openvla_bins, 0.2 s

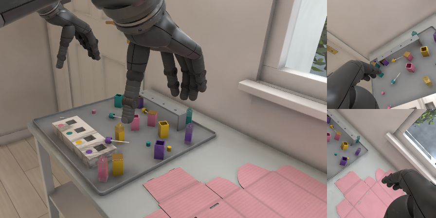R -11 -11 399, -5 90 44, 61 -32 73, 96, tips 15 -12 123, 21 106 124, 4 106 125, -13 107 122, -28 104 102. L -227 -133 727, -5 90 44, -61 32 -73, 96, tips 15 12 123, 21 -106 124, 4 -106 125, -13 -107 122, -28 -104 102. Base. Camera 472, 5 -90 -44

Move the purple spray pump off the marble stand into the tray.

128 128 128 128 128 128 255 128 128 128 128 128 128 128 128 128 128 128 128 128 128 128 128 128 128 128 128 128 255 128 128 128 128 128 128 128 128 128 128 128 128 128 128 128 137 92 111
